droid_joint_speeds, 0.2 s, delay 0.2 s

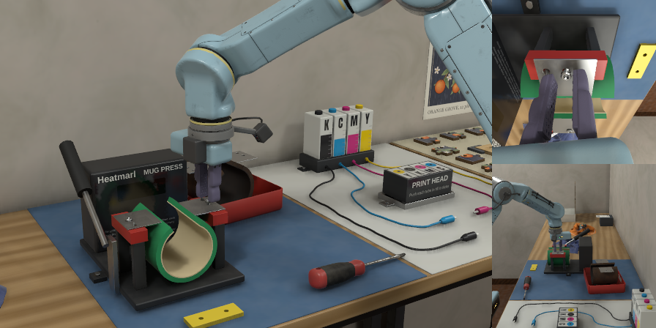R joints -25 29 20 94 -30 69 -74, 466 324 133, 0 0 -100, -97 -24 0, 18. Torso joints 416. Camera -409 760 497, 83 -47 -31, -49 -87 0

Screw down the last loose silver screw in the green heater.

[0.31, 0.09, 0.43, -0.02, -0.29, 0.07, -1.86, 0.75, -0.001]
